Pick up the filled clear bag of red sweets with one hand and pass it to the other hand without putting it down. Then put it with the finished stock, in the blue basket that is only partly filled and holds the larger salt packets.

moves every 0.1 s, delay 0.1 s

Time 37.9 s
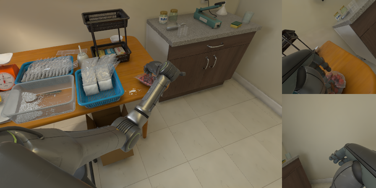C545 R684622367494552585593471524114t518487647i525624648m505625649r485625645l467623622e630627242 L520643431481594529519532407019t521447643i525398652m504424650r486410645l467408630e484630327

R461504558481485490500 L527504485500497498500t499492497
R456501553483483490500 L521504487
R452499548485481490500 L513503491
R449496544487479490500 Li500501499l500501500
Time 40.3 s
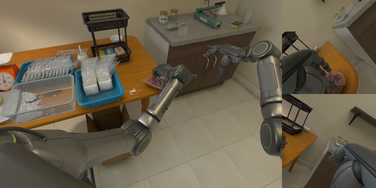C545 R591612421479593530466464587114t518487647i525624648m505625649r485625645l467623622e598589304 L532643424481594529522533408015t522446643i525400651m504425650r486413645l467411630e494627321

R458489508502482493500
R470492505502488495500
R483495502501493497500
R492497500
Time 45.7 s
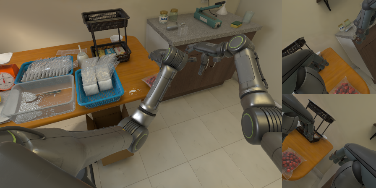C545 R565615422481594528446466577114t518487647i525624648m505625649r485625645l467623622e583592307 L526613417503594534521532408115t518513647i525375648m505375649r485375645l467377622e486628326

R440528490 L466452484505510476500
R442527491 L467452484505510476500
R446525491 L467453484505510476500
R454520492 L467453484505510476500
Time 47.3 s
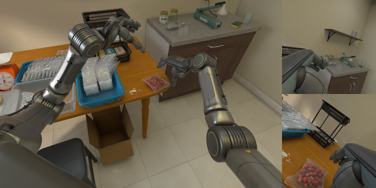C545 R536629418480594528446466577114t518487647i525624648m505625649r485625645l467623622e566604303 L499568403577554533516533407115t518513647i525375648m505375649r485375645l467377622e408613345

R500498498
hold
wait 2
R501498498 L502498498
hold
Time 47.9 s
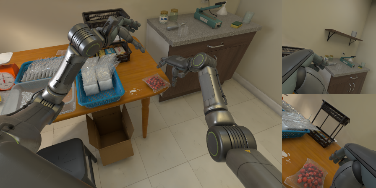C545 R536629418480594528446466577114t518487647i525624648m505625649r485625645l467623622e566604303 L499568403577554533516533407115t518513647i525375648m505375649r485375645l467377622e407613345

hold
hold
hold
R497504500500499500500t500502501i500498501m500498500r500498500l500499501
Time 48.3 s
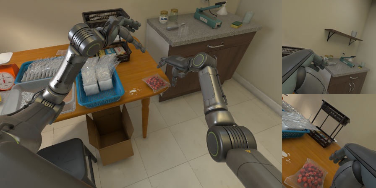C545 R536629418480594528446466577114t518487647i525624648m505625649r485625645l467623622e566604303 L499567403577554533516533407115t518513647i525375648m505375649r485375645l467377622e408613345

R493510501500498500500t500505501i500495501m500495500r500495500l500497502
R489516502500496500500t500504501m500495500
R487519503500496500500t500506500i500495500m500495500r500495500l500497501
R487520503501495500500t500505500i500496500m500495500r500495500l500496502
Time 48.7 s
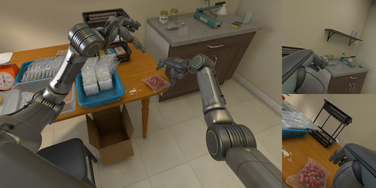C545 R534633419479594527443466575108t518493648i525618650m505619649r485620645l467619625e565602304 L499567403577554533516533407115t518513647i525375648m505375649r485375645l467377622e408613345

R487521503501496500500t500505500i500496500m500495500r500495500l500495502
R489521502501496500500t500505500i500496500m500495500r500495500l500495502
R492520501t500505500i500496500m500495500r500495500l500495502
R496518500t500505500i500496500m500495500r500495500l500495502
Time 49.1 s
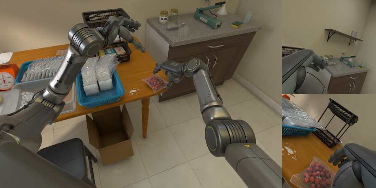C545 R530640421478594526440466572095t518500648i525612650m505613649r485613645l468608629e564599306 L499567403577554533516533407115t518513647i525375648m505375649r485375645l467377622e408613345

R498516498t500505500i500496500m500495500r500495500l499494501
R500511498t500505500i500496500m500495500r500495500
R500506497t500505500i500496500m500495500r500495500
R500501498500500500500t500505500i500496500m500495500r500495500l500497499
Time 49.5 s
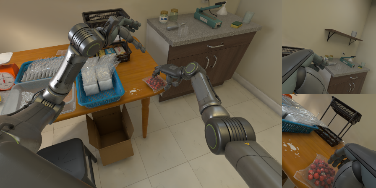C545 R530644421478594526440466572085t518505648i525608649m505608649r485608645l467602630e564598306 L499567403577554533516533407115t518513647i525375648m505375649r485375645l467377622e408613345

Rt500504500i500496500m500495500r500495500l500496500
R500499497t500504500i500496500m500495500r500495500l500496500
Rt500504500i500496500m500495500r500495500l500495500
Rt500504500i500496500m500495500r500495500
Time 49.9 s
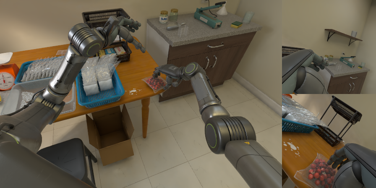C545 R530645421478594526440466572073t518511648i525603649m505601649r485601645l467597630e564598306 L499567403577554533516533407115t518513647i525375648m505375649r485375645l467377622e408613345

Rt500504500i500496500m500495500r500495500l500496500
Rt500504500i500496500m500495500r500495500l500495500
Rt500504500i500496500m500495500r500495500l500495500
Rt500504500i500495500m500495500r500495500l500495500
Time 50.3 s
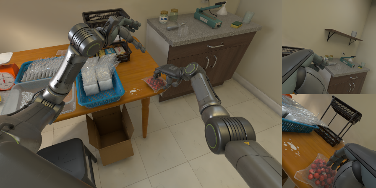C545 R530645421478594526440466572064t518515648i525599649m505596649r485595645l467590630e564598306 L499567403577554533516533407115t518513647i525375648m505375649r485375645l467377622e408613345

Rt500504500m500495500r500495500l500495500
Rt500504500i500495500m500495500r500495500l500495500
Rt500504500i500495500m500495500r500495500l500495500
Rt500505500i500495500m500495500r500495500l500495500
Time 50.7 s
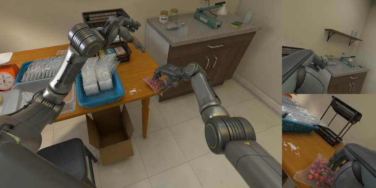C545 R530644421478594526440466572056t518519648i525595649m505591649r485589645l467585630e564598306 L499567403577554533516533407115t518513647i525375648m505375649r485375645l467377622e408613345

Rt500505500i500495500m500494500r500495500l500495500
Rt500505500i500494500m500494500r500495500l500495500
Rt500505500i500494500m500494500r500495500l500495500
Rt500506500i500494500m500494500r500495500l500495500
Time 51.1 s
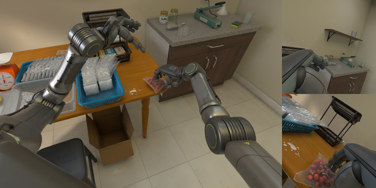C545 R529644421478594526440465572047t518522648i525590650m505585650r485583645l467578630e564598306 L499567403577554533516533407115t518513647i525375648m505375649r485375645l467377622e408613345

Ri500493499m500494499r500495500l500495500
Rt500507499i500493499m500493499r500495500l500495500
Rt500507499i500493499m500493499r500494500l501495500
Rt500503500r500494500l501494500
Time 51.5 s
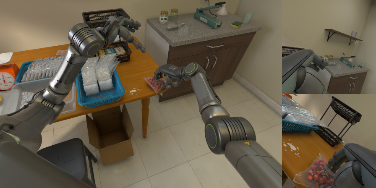C545 R529644421478594527440465572040t518525648i524586649m505581650r485578645l467572630e564598306 L499567403577554533516533407115t518513647i525375648m505375649r485375645l467377622e408613345

Rt500503500i500499500m500499500r500500499l500499500
R501501497t500513498i500494499m500497499r500500499l500509500
Rt501525494i500488497m500493497
Rt502531491i500484496m500490497l500507500
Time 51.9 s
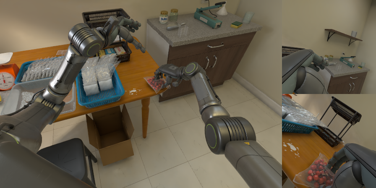C545 R530644421478594527440465572033t519531648i524584649m505580649r485577645l467577630e564598306 L499567403577554533516533407115t518513647i525375648m505375649r485375645l467377622e408613345

Rt502526492i500485496r500498500l500501500
Rt501519494m500492498r500498500l500499500
Ri500488498m500492498r500497500l500498500
Rt500515495l500498500
Ri500488498m500492498r500497500l500498500
Rt501516495i500487497m500491498r500497500l500498500
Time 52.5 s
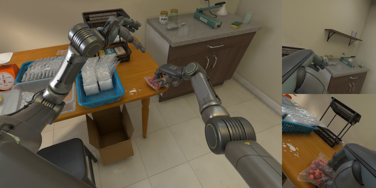C545 R530643421477594527440465572016t520543645i525578649m504576649r485574645l467576630e564598306 L499567403577554533516533407115t518513647i525375648m505375649r485375645l467377622e408613345

Rt501517494r500497500l500498500
Ri499487496m501491497l500498500
Rt501517494m501491497r500497499l500498500
R501501497
R502492496
R503481495500500500500i500487497m500492498r500498500l500499500
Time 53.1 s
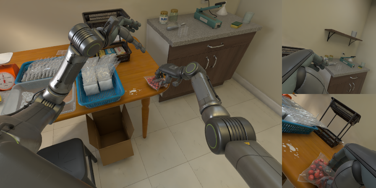C545 R530643422477594527440465572013t520544646i524576648m505573648r485572645l467573630e564598306 L499567403577554533516533407115t518513647i525375648m505375649r485375645l467377622e408613345

R505470494t500517494
R506463492500501501500m500492498r500498500
R506456492498501503500t500517493i500488496m501492497r500498500l500498500 L501498498501500500500
R505452493497501507500i500488496m501492497r500498500
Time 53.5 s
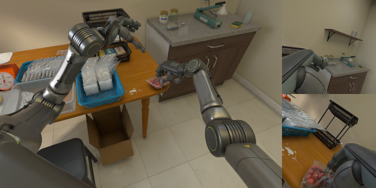C545 R531635420477593527441464572007t520547645i525573648m504571649r485570645l467572630e565601304 L500568403578554533516533407115t518513647i525375648m505375649r485375645l467377622e408613345

R504450494494502512500r500498500l500498500
R504450495492503517500t500516494
R504449496490504520500
R504450496490504522500i499489497m500493498r500499500
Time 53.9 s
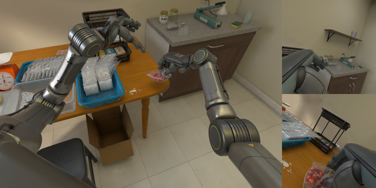C545 R531620419466591523447462576005t520548645i525572648m505570648r485568645l467570630e569597306 L500567403578554533516534407115t518513647i525375648m505375649r485375645l467377622e408613345

R504450497489504522500t501516494i499488497m500492498l500499500
R504450497490504523500m500492497
R504451496489504523500t501517494i499487496m500491497r500499500l500498500
R504452496490504523500t501518493r500498500
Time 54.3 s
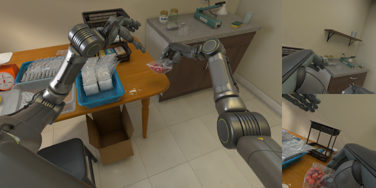C545 R532605418447583515460460582004t520548645i525572649m505569649r485567645l467569630e574592308 L499567403578554533516534407115t518513647i525375648m505375649r485375645l467377622e408613345

R503452496490504523500i499487496l501498500
R503452496490504523500t501518493m501491497r500498500
R503453496490504522500i500487495
R502456496490503521500t501518493i500486495m501491496l500499500
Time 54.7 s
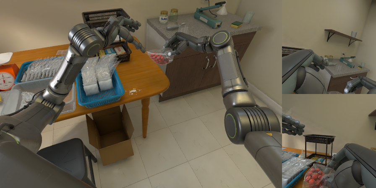C545 R531591417429570509473461588002t520549645i524571649m504568650r485564645l468567630e578588309 L499567403578554533516534407115t518513647i525375648m505375649r485375645l467377622e408613345

R503463496492503518500t501519493m501491496r500499500l500498500
R502471496494502514500
R501481497496501509500t501519492i499486495r500499500
Rt501519492m500490496r500499500
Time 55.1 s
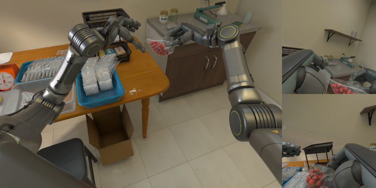C545 R532579416418556506483465592002t520549646i525571649m505567650r485563645l467565630e580587310 L499567403578554533516534407115t518513647i525375648m505375649r485375645l467377622e408613345

Ri499485495
Rr500499500
Rt501520492r500499500l500499500
hold
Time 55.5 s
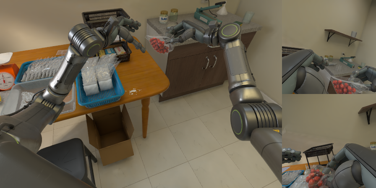C545 R531578416416554505483466592001t520549646i525571649m504566650r485562645l468565630e580586310 L499567403578554533516534407115t518513647i525375648m505375649r485375645l467377622e408613345

Ri500485495r500499500
Rm501490496l500499500
Rt500521491i499484494
Rt500521491r500499500
hold
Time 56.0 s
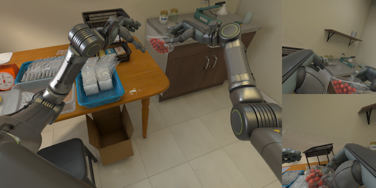C545 R532578416416554505483466592001t521549646i525570650m504566650r485561645l467563630e580586310 L499567403578554533516534407115t518513647i525375648m505375649r485375645l467377622e408613345

hold
hold
hold
hold
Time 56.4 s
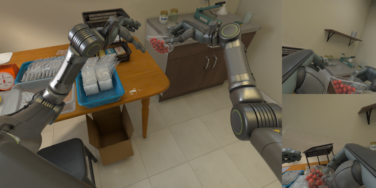C545 R532578416416554505483466592001t521549646i525570650m504565650r485560645l467563630e580586310 L499567403578554533516534407115t518513647i525375648m505375649r485375645l467377622e408613345

hold
hold
hold
hold
Rl500499500
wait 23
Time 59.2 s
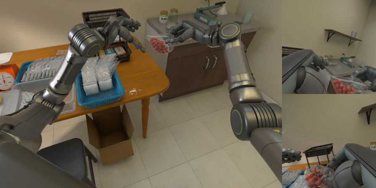C545 R532578416416554505483466592001t521549646i525570649m504565650r485560645l467562630e580586310 L499567403578554533516534407115t518513647i525375648m505375649r485375645l467377622e408613345

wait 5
L503501501503502501500t500496501i500502501m500503500r500503500l500502501
L507503504505504502500t500494501i500505501m500505500r500505500l500503502
L511506507509506504500t500494501m500505500r500505500l500503502
L515508509512508505500i500505500m500505500r500505500
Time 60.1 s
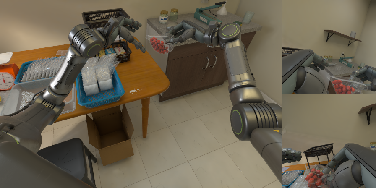C545 R531578416416554505483466592001t521549646i525570649m504565650r485560645l467562630e580586310 L500568404578554533513537408112t518509648i525380649m505379649r485378645l467379623e409615344

L517510510514509505500i500504500m500505500r500505500l500502501
L518511511515510506500i500505500m500505500r500505500l500504502
L520512512514509505500t500504499i500505500m500505500r500505500
L522513513512508505500i500504500m500505500r500506500l500502501
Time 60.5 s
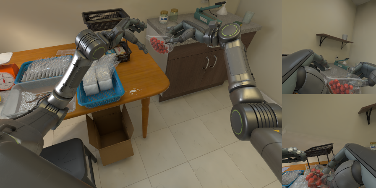C545 R531578416416554505483466592001t521549646i525570649m504565650r485560645l467562630e580586310 L505571407578554533502550413104t518506648i525386649m505385649r485385644l467383625e412620341

L524515512509506503500i500504500m500505500r500506500l500502501
L526516511i500504500m500505500r500506500l500502501
L525516510503502501500i500504500m500505500r500506500l500503501
L523514508i500504500m500505500r500505500l501504502
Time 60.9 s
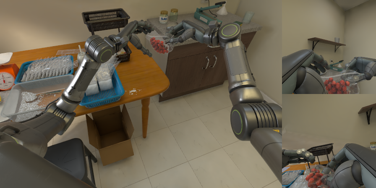C545 R531578416416554505483466592001t521549646i524570649m504565650r485560645l467562630e580586310 L513576411578554533495558418102t518510647i525391649m505391649r485392644l467385627e421625339

Ri500484494 L516510505i500504500m500505500r500505500
L510505502i500504500m500505500r500505500l500502501
Li501504500m500505500r500505500l500504502
Rm501491496 Li501504500m500505500r500505500l500503501
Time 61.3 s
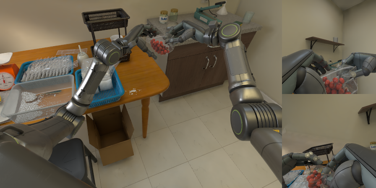C545 R531578416416554505483466593000t522549646i526570649m504564650r485560645l467562630e580586310 L517580413578554533494558419096t518510647i524396649m505397649r485398644l467389628e426628338

Rt499522491 Li500505500m500505500r500505500l500503501
Li500505500m500505500r500505500l500504501
Rr500499500 Li500505500m500505500r500505500l500507501
Li500505500m500505500r500505500
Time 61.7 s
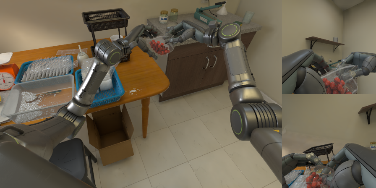C545 R531578416416554505483466592000t522549647i526570649m504564650r485560645l467562630e580586310 L518580414578554533494558419092t518510647i525401649m505401649r485402644l467393630e427628338

Ri498484494 Li500505500m500505500r500505500l500504500
Li500505500m500505500r500505500l500504500
Li500505500m500505500r500505500
Li500505500m500505500r500505500l500504500
Li500506500m500505500r500505500l500503500
Li500506500m500506500r500505500l500503500
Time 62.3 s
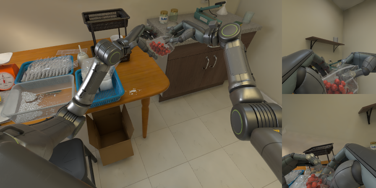C545 R531578416416554505483466592000t522549647i524570649m504564650r485560645l467562630e580586310 L518580414578554533494558419085t518511647i525409649m505408649r485411645l467404630e427628338

Ri500484494 Li500506500m500506500r500505500l500504500
Li500506500m500506500r500505500
Li500507499m500506499r500505500l500504500
Rt499523490m502491496 Li500507499m500507499r500505500l500503500
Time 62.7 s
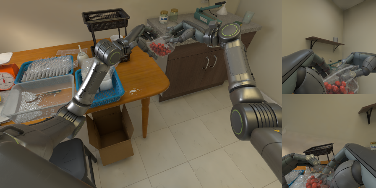C545 R531578416416554505483466592000t522549647i525569649m504564650r485560645l467562630e580586310 L518580414578554533494558419079t518511647i525414650m505413650r485416645l467408630e427628338

Rl500499500 Li500507499m500506499r500505500l500504500
Lm500506500r500505500l500504500
Li500505500m500505500r500505500l500504500
Li500505500m500505500r500505500l500504500
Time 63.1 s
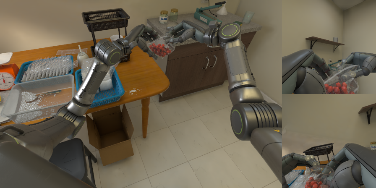C545 R531578416416554505483466592000t522549647i525569649m505564650r485560645l467561630e580586310 L518580414578554533494558419074t518511647i525419649m505419649r485422645l467413630e427628338

Li500505500m500506500r500506500l500505500
Li500506500m500506500r500506500l500505500
Li500507500m500506500r500506500l500505500
Li500507499m500507499r500506499l500506500
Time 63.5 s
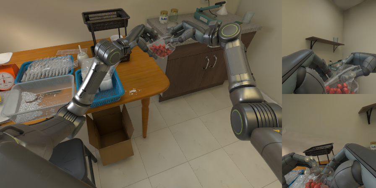C545 R532578416416554505483466592000t521549647i525568649m505564650r485560645l467561630e580586310 L518580414578554533494558419069t518510647i525423650m505424650r485428645l467419630e427628338

Li500508499m500507499r500507499l500506500
Li500508499m500507499r500506499l500506500
Lm500506499r500506500l500506500
Ri499485495 Li500508499m500506499r501505500l500506500
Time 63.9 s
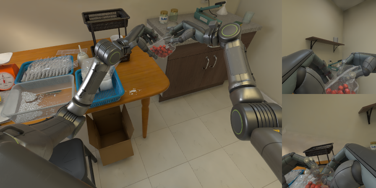C545 R532578416416555505483466592000t521549647i525568649m505564651r485560645l467561630e580586310 L518580414578554533494558419063t518510647i525429650m505431650r485435645l467426630e427628338

R500497498 Li500508499m500506499r501506500l500506500
Rr500499500 Li500508499m500506499r500506500l500506500
Rt500524490i499485494m500489495r500498500 Li500502499m500506499l501506500
Lm500506500l501506500
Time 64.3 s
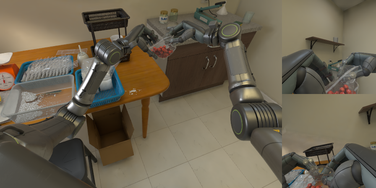C545 R532578416416555505483466592000t520549647i525567650m505565651r485560645l467561630e580586310 L518579414578554533494558419058t518510647i525434650m504435650r485441645l467434630e427628338

Rl500499500 Lm500506499l500506499
Rt501525490 Lt500499501i500503499m501504499r500500499l500503499
Ri498485494m502489494 Lt500489502i499507498m501503498
Lt500495501i500503500m501502499l500501500
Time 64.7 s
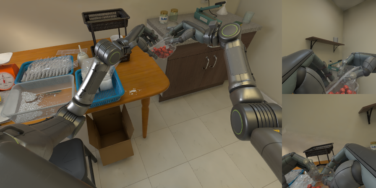C545 R531578416416555505483466592000t520548647i526567649m503564651r485560646l467561630e580586310 L518580414578554533494558419057t518510648i525433650m505438650r485443645l467440630e427628338

Rr501498499 Lt500495500i500506500m500502499
Lt500498499i500501499
Lm500502499
Lt500496500
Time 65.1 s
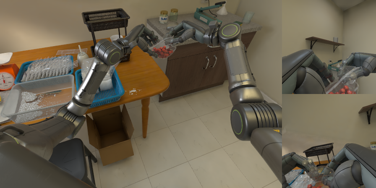C545 R532578416416555505483466592000t519548648i525567649m504564651r485560645l467560630e580586310 L518579414578554533494558419050t518504648i525435650m505438650r485442644l467441630e427628338

Lt500494500
Lt500493500i500501500
Lt500493500
Lt500492500
Lt500490500
Lt500488500
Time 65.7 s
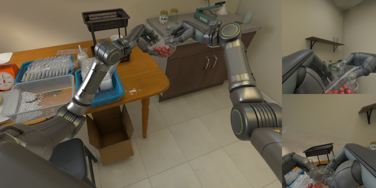C545 R532578416416555505483466592000t519548648i525567649m504564651r485560645l467560630e580586310 L517580414578554533494558419044t518495648i525431650m505437650r484441645l467441630e426628338

Lt501477499i499509497m500506497
Lt502468497i499514495m501509496
Lt503461494i499519494m501513495
Lt503465494i499519494m501513495r501502500
